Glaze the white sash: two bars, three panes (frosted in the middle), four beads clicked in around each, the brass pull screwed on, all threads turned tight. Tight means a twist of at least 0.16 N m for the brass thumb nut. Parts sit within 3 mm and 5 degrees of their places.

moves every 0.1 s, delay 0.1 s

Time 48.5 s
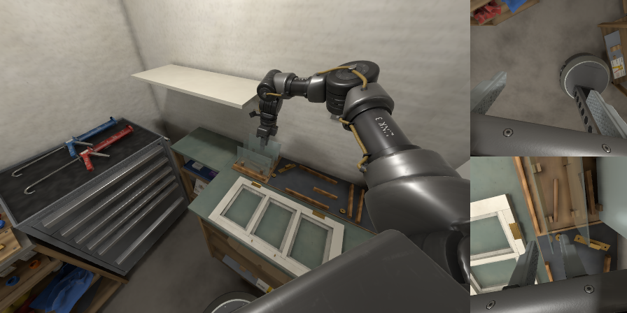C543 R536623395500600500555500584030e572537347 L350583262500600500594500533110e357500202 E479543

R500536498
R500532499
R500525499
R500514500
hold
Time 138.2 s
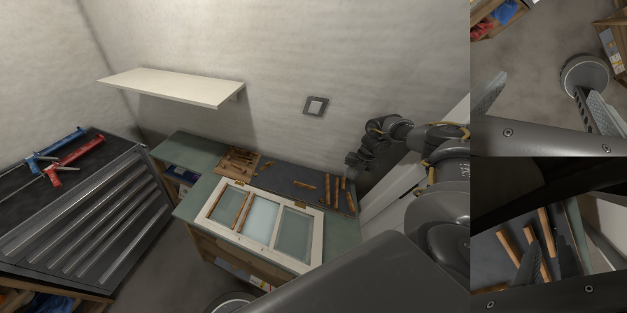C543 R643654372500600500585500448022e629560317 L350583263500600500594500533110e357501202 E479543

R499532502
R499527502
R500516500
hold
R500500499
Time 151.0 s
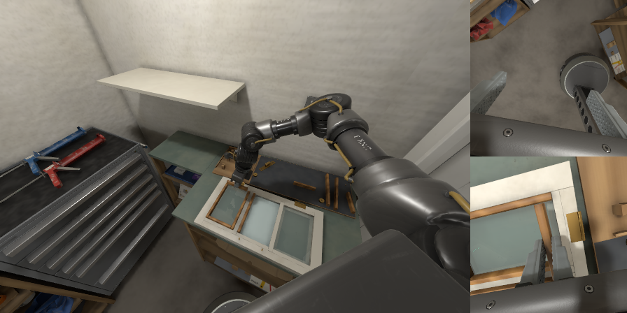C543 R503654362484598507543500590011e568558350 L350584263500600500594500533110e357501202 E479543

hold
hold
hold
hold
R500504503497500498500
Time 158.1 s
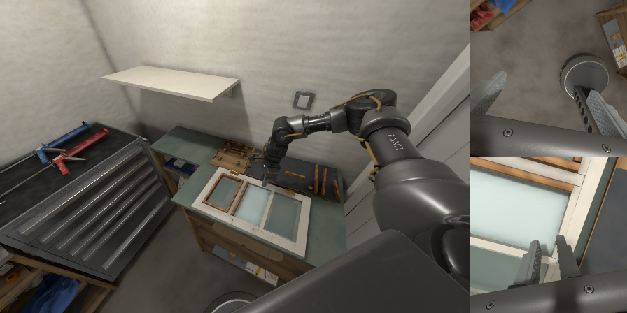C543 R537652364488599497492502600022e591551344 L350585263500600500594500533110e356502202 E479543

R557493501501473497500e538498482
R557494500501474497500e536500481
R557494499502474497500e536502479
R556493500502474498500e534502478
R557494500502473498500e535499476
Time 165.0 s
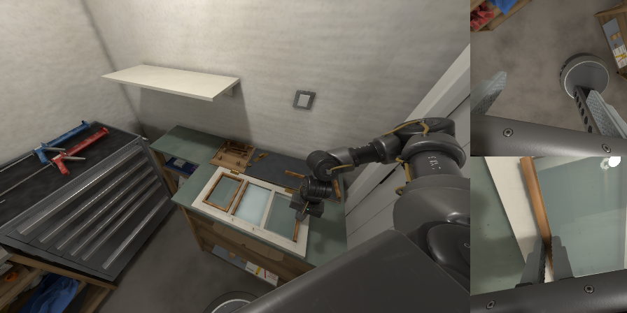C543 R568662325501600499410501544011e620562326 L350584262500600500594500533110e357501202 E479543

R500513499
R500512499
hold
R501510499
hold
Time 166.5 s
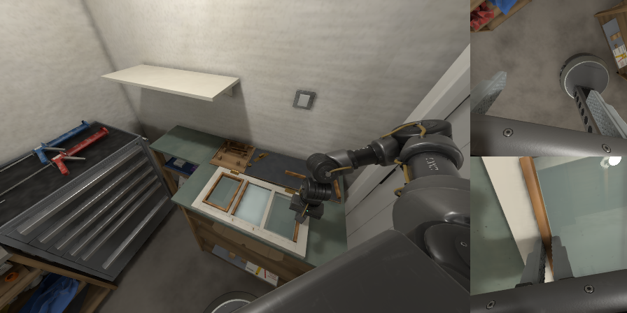C543 R568664324501600500410501544011e619563326 L350584262500600500594500533110e357501202 E479543

hold
hold
R501494501499502500500
R503484503500505500500
R507479508500515500500
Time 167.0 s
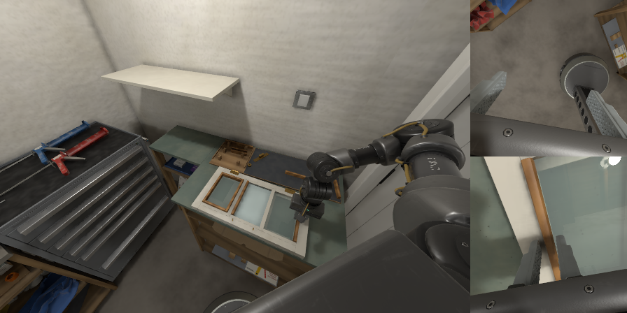C543 R568661324501600499411501546022e621561325 L350584262500600500594500533110e357501202 E479543

R513483513500528500500
R519489518500538500500e516489486
R522493520500543500500
R523493521500544500500
R522494520500543500500
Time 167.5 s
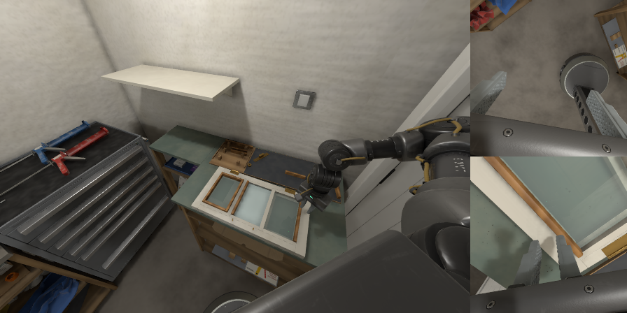C543 R576655332500600499448501585022e626557320 L350584263500600500594500533110e357501202 E479543

R522494520500543500500
R522493520500544500500
R522493521500544500500
R521494521500543499500
R522494521500543499500e505496495
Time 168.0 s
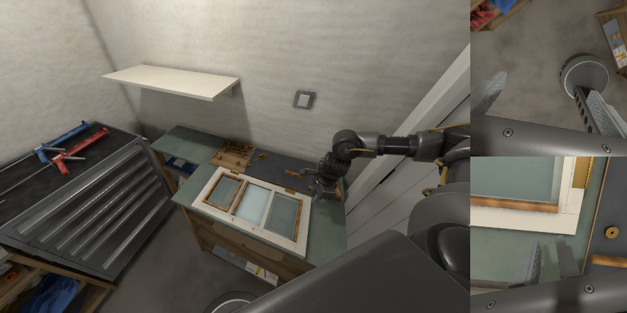C543 R587651342499600499520501598022e633556313 L350584263500600500594500533110e357501202 E479543

R522494521501544500500e505496494
R522493520501543500500
R521494520500543500500
R522493520500544499500
R522494521500544499500
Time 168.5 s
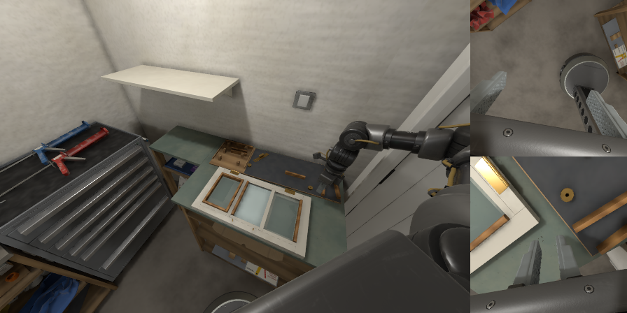C543 R598649352499600499581501558022e635555310 L350584263500600500594500533110e356501202 E479543

R522494521500544499500
R522494521500544500500
R522493520501543500500
R521493519501541499500e497496504 Le501500500
R518494517500537499500
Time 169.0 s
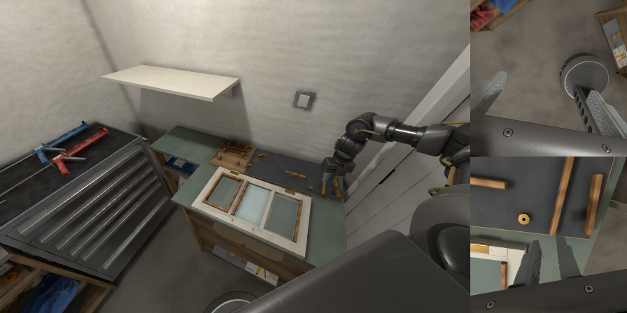C543 R609646361499600500599501487022e634555310 L350584262500600500594500533110e356501202 E479543

R514495514500529500500
R508498508500518500500
R504499503
hold
hold
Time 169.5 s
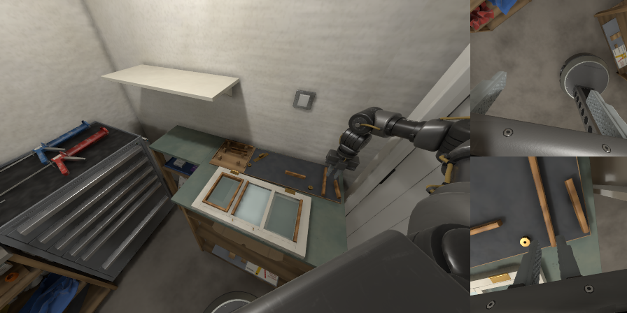C543 R615644366500600500588500453022e633554312 L350584262500600500594500533110e357501202 E479543

R500500500
R501502502
R504512508
R508524515
R511537523
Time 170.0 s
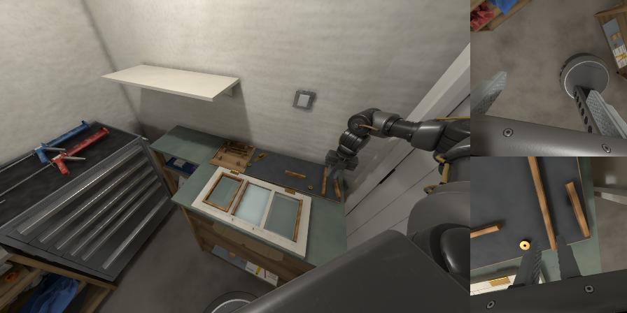C543 R616646368500600500588500453022e632555314 L350584263500600500594500533110e357501202 E479543

R513544527
R509540520
R505531509
R501517502
hold
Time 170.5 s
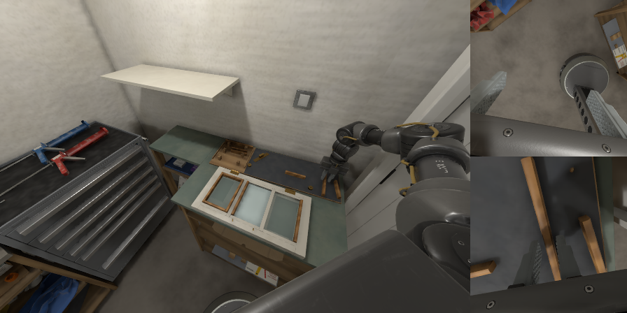C543 R620665376500600499588500453022e622563323 L350584262500600500594500533110e357501201 E479543

hold
hold
R500500500
R500500500500500500478
hold
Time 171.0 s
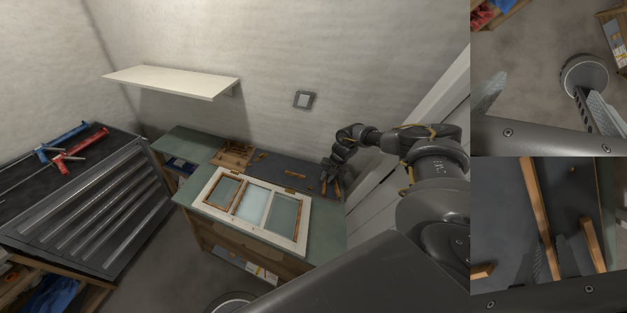C543 R620665376500600500588500453022e622564323 L350584262500600500594500533110e357501202 E479543

hold
hold
hold
hold
R499493500500499500500
R497479499500497500500e505485497
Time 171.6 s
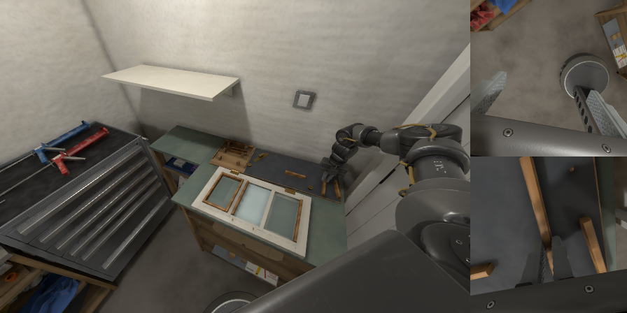C543 R620665376500600500588500453011e622564323 L350584262500600500594500533110e357501202 E479543

R489473497500488500500
R477478494500474500500
R467489492500463500500
R463495492500457500500
R462499491499456500500
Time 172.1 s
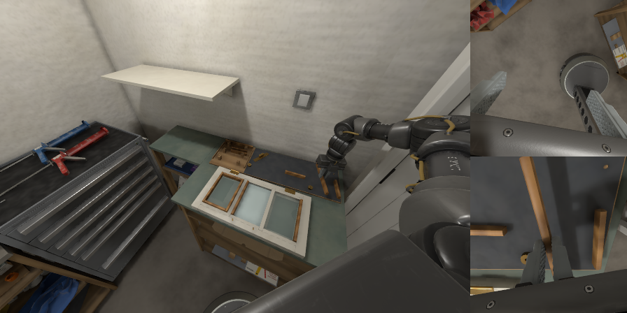C543 R610656375500600500599500490011e624557322 L350584263500600500594500533110e357501202 E479543

R462500491500456500500
R462500491500457500500e490493509
R463499491500457500500
R462499491500456500500
R462500491500456500500
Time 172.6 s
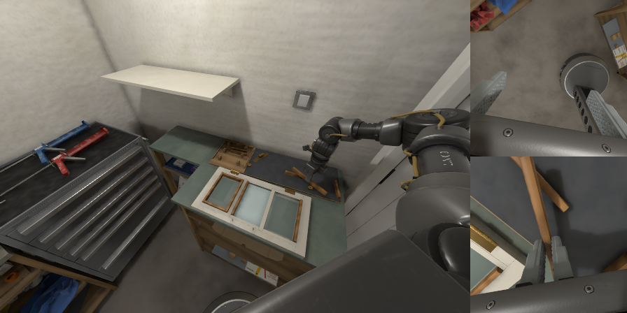C543 R589656370500600500574499567011e619555327 L350584263500600500594500533110e357501202 E479543

R462500491499456500500
R463499491499457500500e482495514
R462499491500456501500e481494513
R462499492500457501500e482499513
R462499491500457500500e481503513
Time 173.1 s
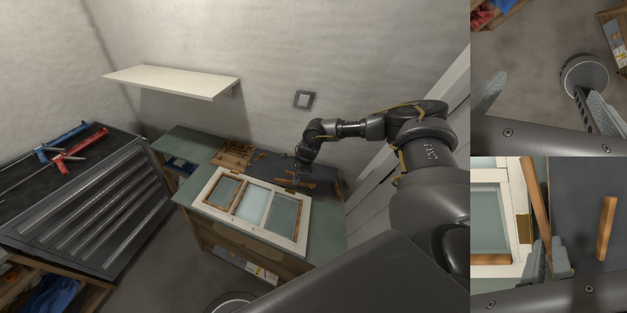C543 R572655366500600500515500599011e612553332 L350584262500600500594500533110e357500202 E479543

R462499491500457500500e479501514
R463500491500456500500e476498514
R462500491500456500500e474496515
R463500491500457500500e472495514
R463499491500457500500
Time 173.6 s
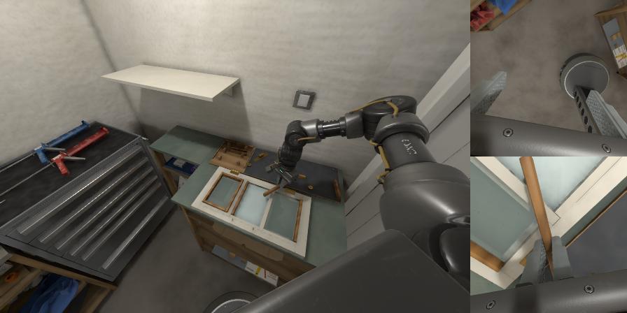C543 R554656362500600500444500583011e601554339 L350584262500600500594500533110e357501202 E479543

R468499492500462500500
R474499494500470500500
R484500497500482501500
R493500499500492501500
hold
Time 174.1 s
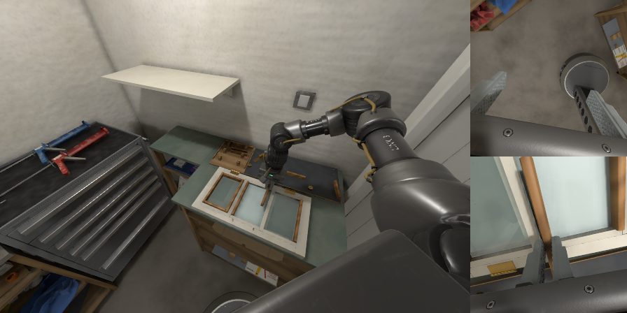C543 R541656360500600500410500544011e590553344 L351585262500600500594500533110e357501202 E479543

hold
hold
R493501481499500500500
R485503462
R481504451498500501500
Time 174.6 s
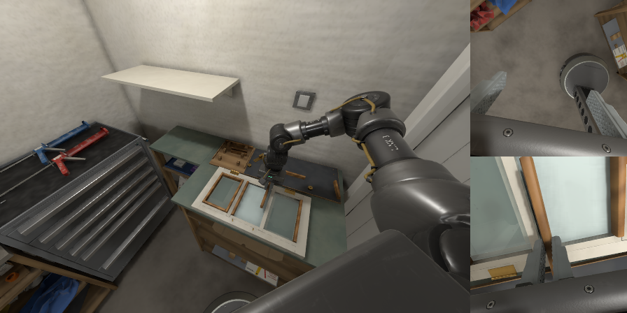C543 R539656356499600499410500544011e589553344 L350585262500600500594500533110e356501202 E479543

R482504454e488505504 Le501500500
R491507470
R499510487
R503510498
R503508500
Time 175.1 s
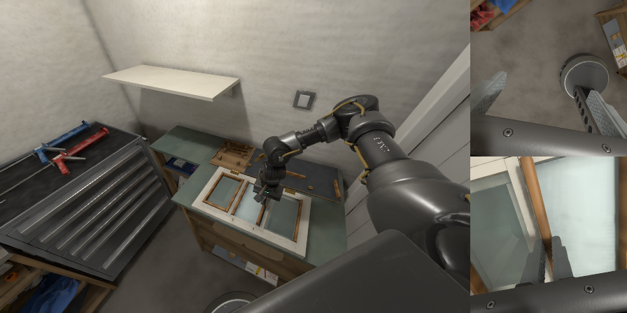C543 R534660341499600498410500544011e585556346 L350584262500600500594500533110e357501202 E479543

R503504501
R503501502
R502501502501500500500
R501502501502500499500
R501504500503500499500
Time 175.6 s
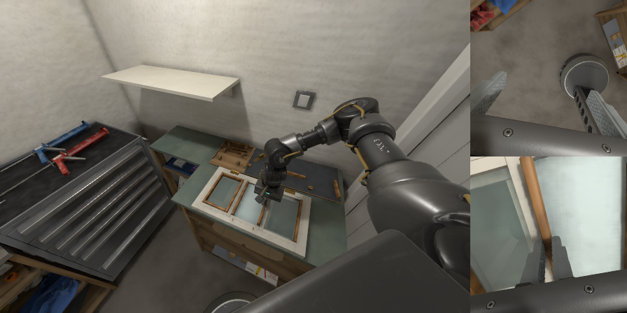C543 R534661341498600498410499544011e586557346 L350584263500600500594500533110e357501202 E479543

R502506499
R502511499
R501514500
R501511500
hold
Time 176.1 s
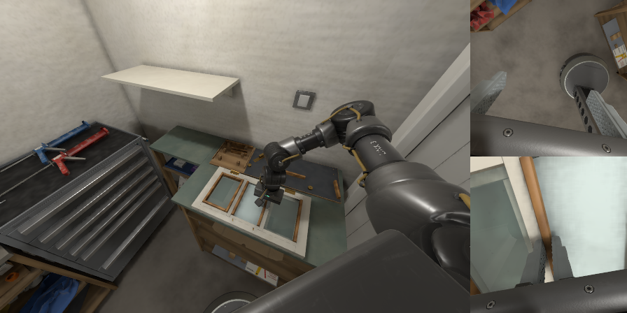C543 R535664341499600501410499544011e585560346 L350584263500600500594500533110e357501203 E479543

hold
hold
hold
R501504500
R501499500
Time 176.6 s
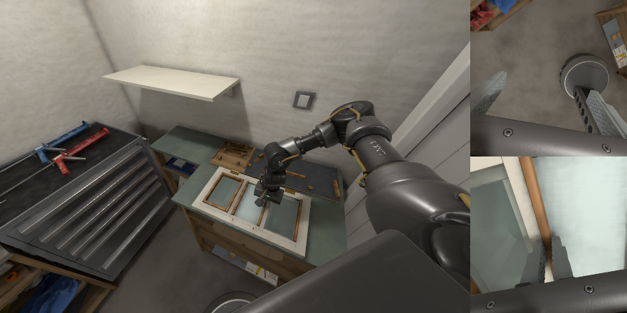C543 R535664342499600501410499544011e585560346 L351584263500600500594500533110e357501203 E479543

R501498500
hold
hold
hold
hold
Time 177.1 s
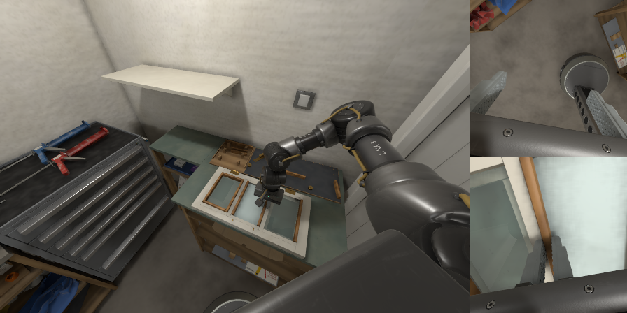C543 R535664341499600501410499544011e585560346 L350584263500600500594500533110e357501202 E479543

R501498500500500500511
hold
hold
hold
hold
hold
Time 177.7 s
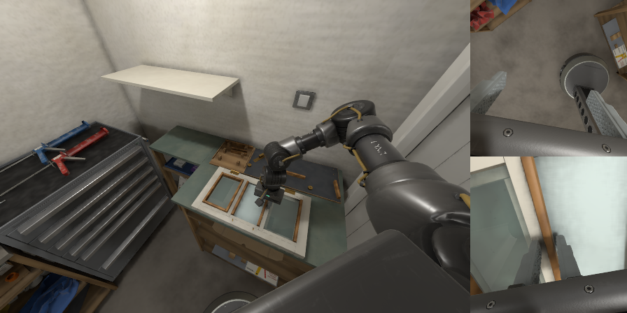C543 R535663341499600501410499544022e585559346 L350584263500600500594500533110e357501202 E479543

R503494501
R510483502499499499500
R526479507e525481493
R547485512499498499500e546489483
R564493516499497498500e560499474 Le501500500
R571497518499496498500e561501469
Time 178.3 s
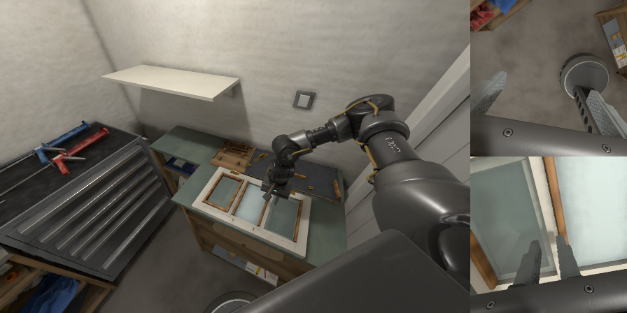C543 R548656344501600500409501542022e602554339 L351584263500600500594500533110e358501202 E479543

R572498519499496498500e553498468
R570498518499497497500e546497469
R570496518500497497500
R569496518500497497500
R571497519500497497500
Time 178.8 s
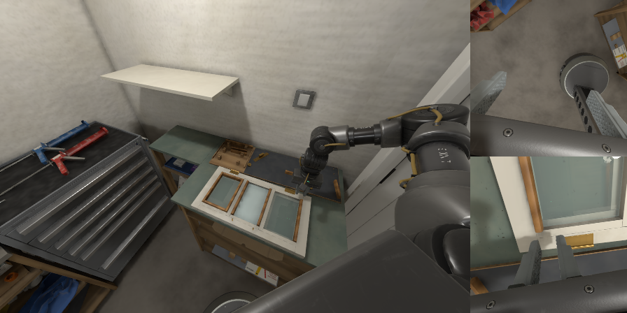C543 R579655351504600498407504537022e621553326 L350583262500600500594500533110e357500202 E479543

R572498519499496497500
R571497519499496498500
R569497519499496497500
R560497516
R547497513500498498500
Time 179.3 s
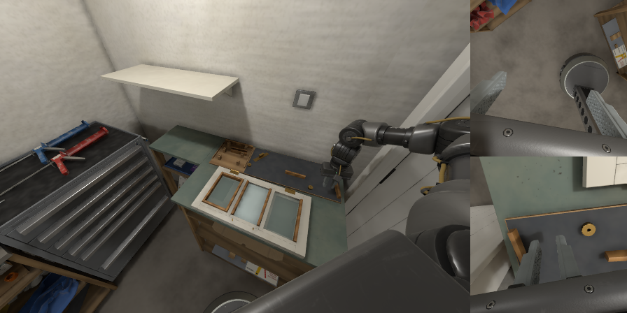C543 R614653359507600497405508531022e631554314 L350583262500600500594500533110e357500202 E479543

R529498508
R513499504
hold
hold
R499500501500499499500
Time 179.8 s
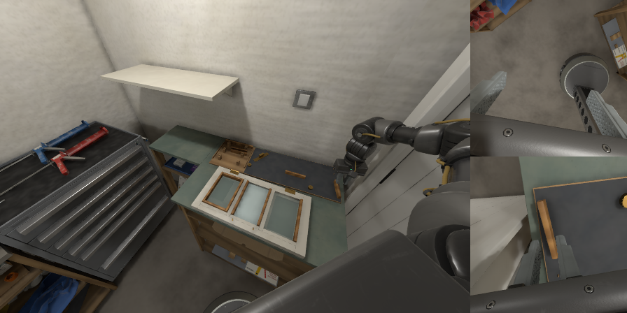C543 R628652363509600497405509529022e633555312 L350583262500600500594500533110e357500202 E479543

hold
R500500500
R500502500
R501513501
R501525501
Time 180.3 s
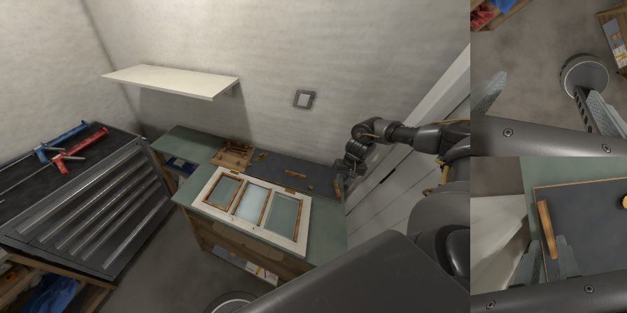C543 R628653363510599497405510529022e632555313 L350583262500600500594500533110e357500202 E479543

R502530500
R502526500
R502516500501501500500
hold
R500500499
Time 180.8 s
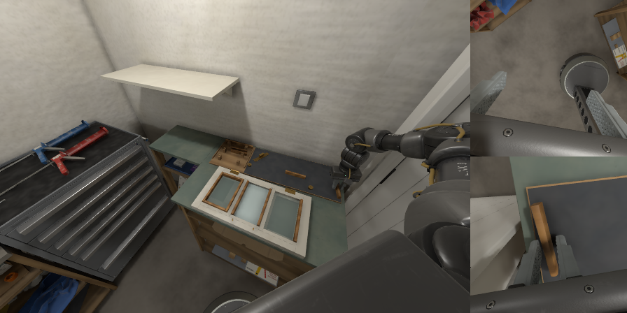C543 R629665363510599497405510529022e630559316 L350583262500600500594500533110e357500202 E479543

hold
hold
hold
hold
R500500501
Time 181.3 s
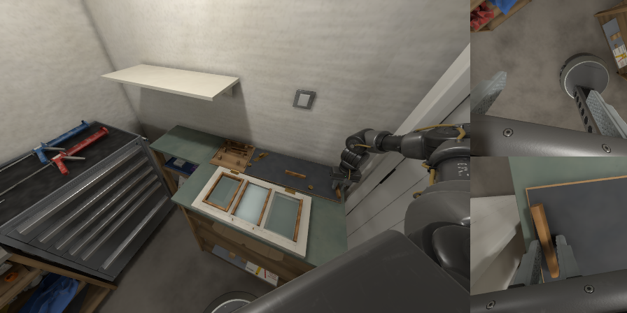C543 R629664363510599497405510529022e630559316 L350583262500600500594500533110e357500202 E479543

hold
hold
hold
R500500500500500500478
hold
hold
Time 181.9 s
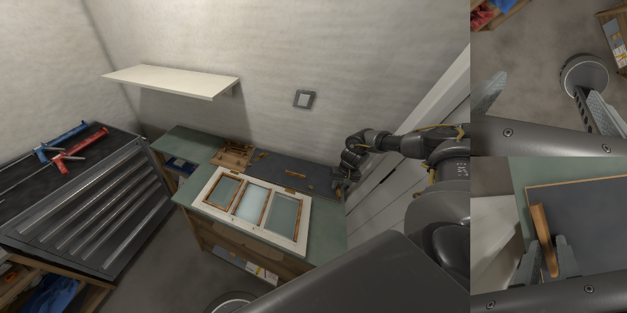C543 R629664363510599497405510529022e630559316 L350583262500600500594500533110e357500202 E479543

hold
hold
hold
R499492500
R498478500
R485472497500495500500
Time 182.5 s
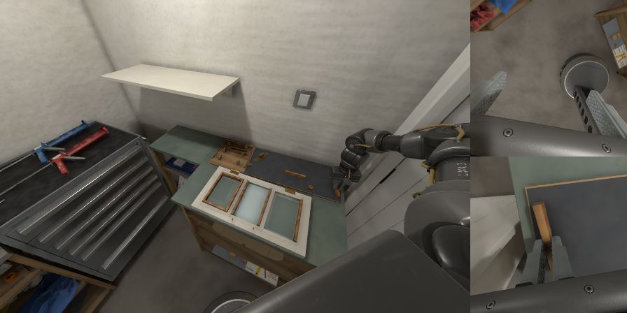C543 R629664363510599497405510529011e630559316 L350583262500600500594500533110e357500202 E479543

R465479490500488501500
R447490483500482501500
R440496481499479502500
R437499481499478502500
R438500480499478502500
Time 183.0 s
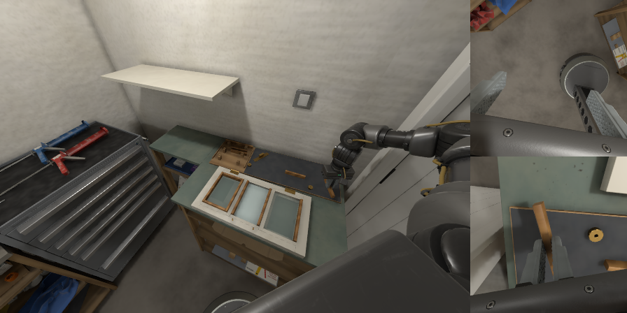C543 R611655359509600500401509508011e632556314 L350583263500600500594500533110e357500202 E479543

R437500479500478502500
R438500480500479502500
R436500480499478502500e471499528
R437500481499478502500e466498530
R436499480499478502500e460500531
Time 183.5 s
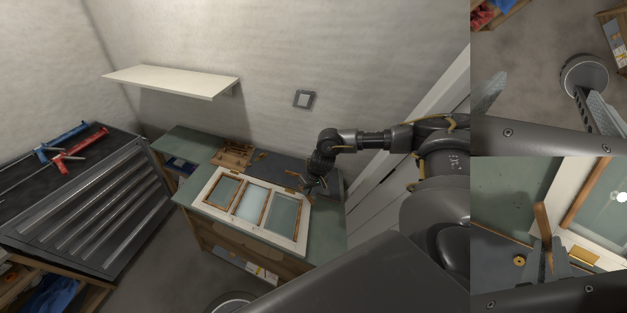C543 R580655350506600502404507472011e622556324 L350583263500600500594500533110e357500202 E479543

R437500479499478501500e454502532
R438500479499478501500e449502531
R438499480498478502500
R438499480498479502500
R437500480498478502500
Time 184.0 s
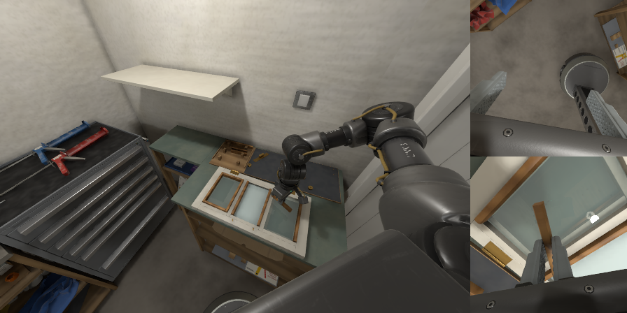C543 R549656340503600502422504438011e600557340 L350584262500600500594500533110e357501202 E479543

R438500479499478501500
R439499480499479501500e434502514
R447499482499482501500e442500509
R458499486499485501500e454501504
R474499492499491501500e472500501
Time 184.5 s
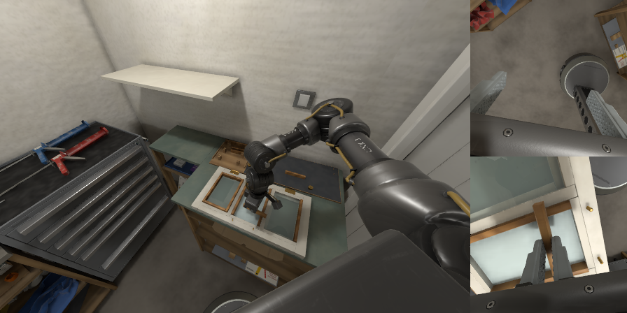C543 R518655331501600501449501414011e569559349 L351584262500600500594500533110e357500202 E479543

R489500496
R499500499500499501500
hold
hold
R498504498503500501500
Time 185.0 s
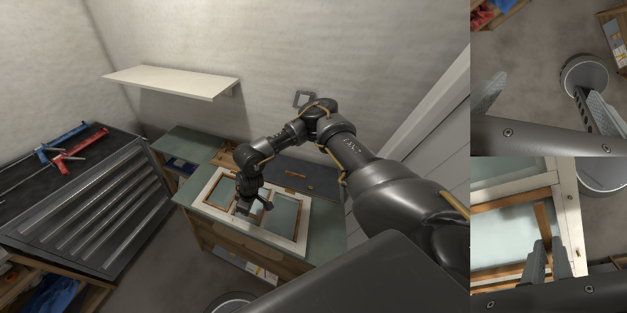C543 R511656329500600500457500410011e562559350 L350584262500600500594500533110e357501202 E479543

R497508496505500502500
R497510495505500503500
R499507496
R501504497
R502503497
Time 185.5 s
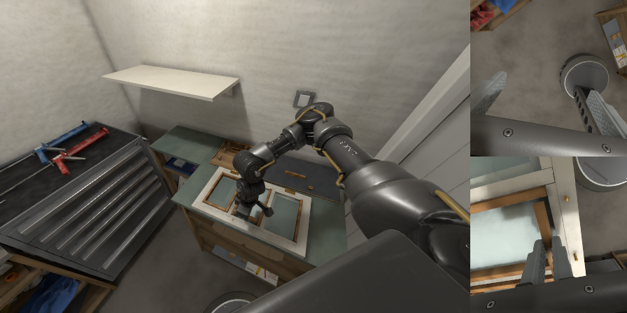C543 R511659328497600506456504410011e560563350 L350584262500600500594500533110e357501202 E479543

R502505498499500498500
R501507499498500496500
R499508499498500496500
R498509498
R499512499500500499500
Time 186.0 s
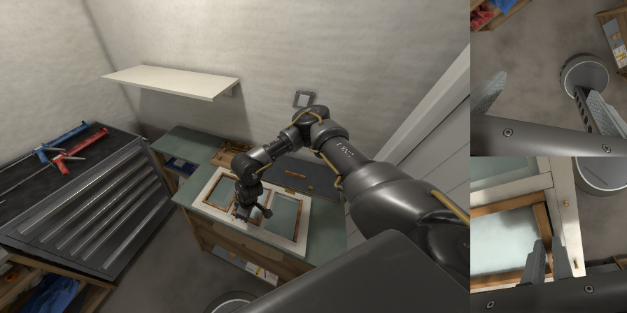C543 R511661327500600504457503410011e558564350 L350584262500600500594500533110e357501202 E479543

R499514499
R500510500
hold
hold
hold
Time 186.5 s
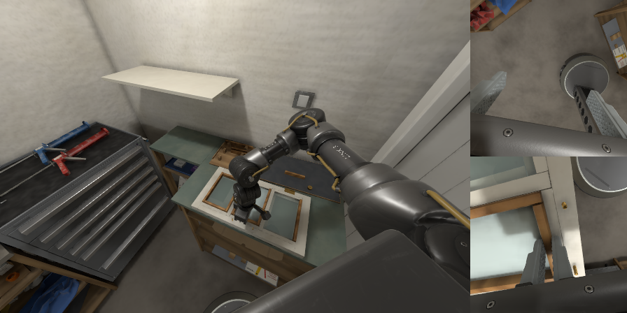C543 R510664327501600504457504410011e556567350 L350584263500600500594500533110e357501203 E479543

hold
R500504500
R500499500
hold
R500498500
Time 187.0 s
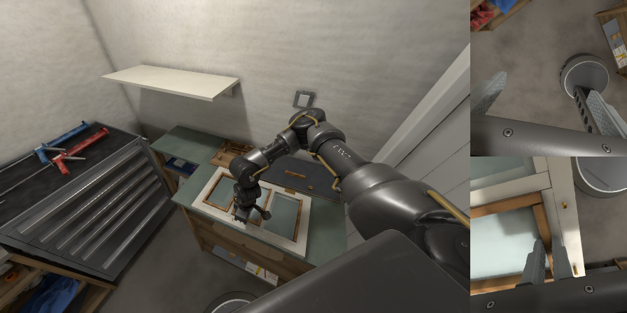C543 R511664326501600504457504410011e557566349 L350584262500600500594500533110e357501202 E479543

hold
hold
hold
R500498500500500500511
hold
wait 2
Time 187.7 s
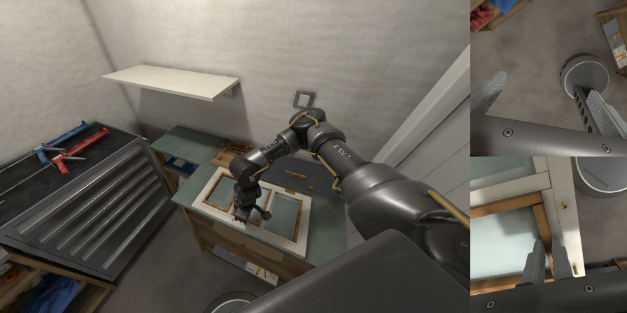C543 R511664326501600503457504410019e557566349 L350584262500600500594500533110e357501202 E479543

R500500500
hold
R500495500
R501484500500501500500
R504477502500502500500
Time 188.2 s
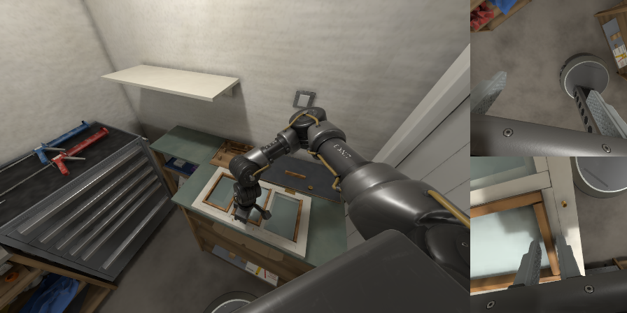C543 R510662326501600504457504410022e557566349 L350584262500600500594500533110e357501202 E479543

R509478506500503500500
R510485506500503500500
hold
R502499501
hold
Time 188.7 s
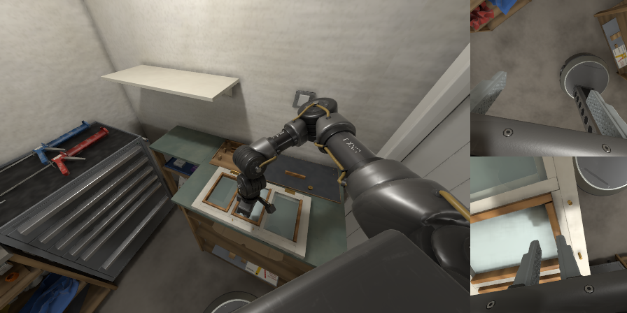C543 R513654328501600504453504412022e561559350 L350584262500600500594500533110e357501202 E479543

hold
hold
B500500506
B500500517
B500500532
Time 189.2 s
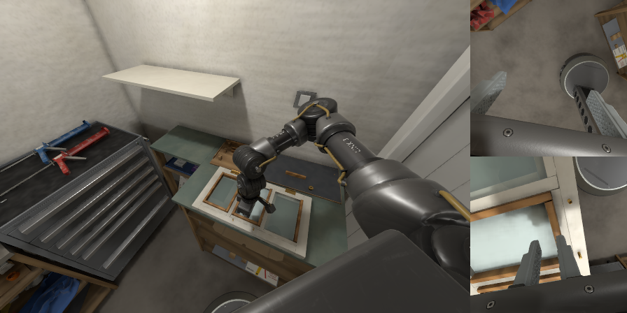C543 R513655328501600504453504412022e561559350 L350584262500600500594500533110e357501202 E479543

L499501498 B500500544
R498499499 L498501497 B500500554
R498499499 B500500563
B500500571
R500500500 L500499499 B500500576
